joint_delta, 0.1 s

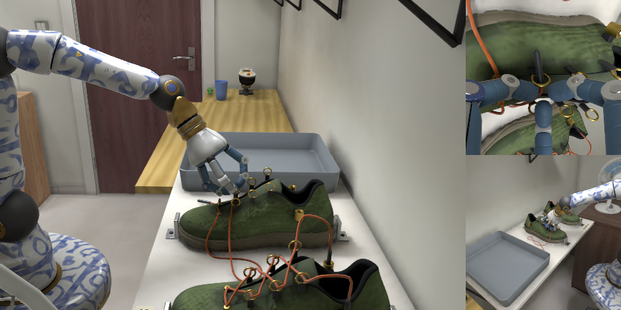R joints -4 -1 19 114 -32 39 60, 526 109 1181, 60 -11 -79, 75 -26 61, 12, tips 0 -14 132, 12 7 132, -12 7 132. Torso joints 572. Base. Camera 642 -643 1567, -15 92 -37, 99 17 1

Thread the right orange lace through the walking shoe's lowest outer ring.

R500500500500500500500503t500498500i501501500m499500500 B500500500
